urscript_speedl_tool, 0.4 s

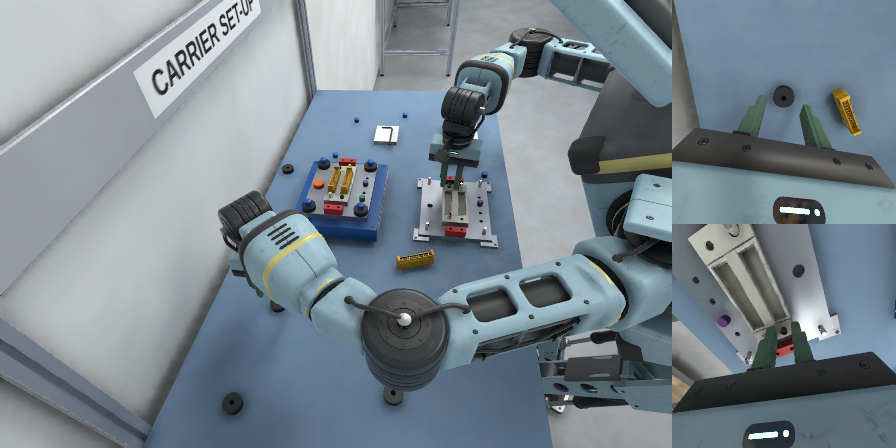R 231 626 735, 0 100 0, -93 0 38, 21. L -178 620 431, 0 100 0, 98 0 -20, 48. Base. Camera 670, -6 71 70, 100 9 0

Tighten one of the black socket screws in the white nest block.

speedl(in_tool([0.000, 0.000, 0.000, 0.00, 0.01, -1.46]), a=5) # right
rq_move(219) # right
speedl(in_tool([0.000, 0.000, 0.000, 0.00, 0.00, 0.00]), a=5) # left
rq_move(145) # left
set_base([0.000, 0.000, 0.000])
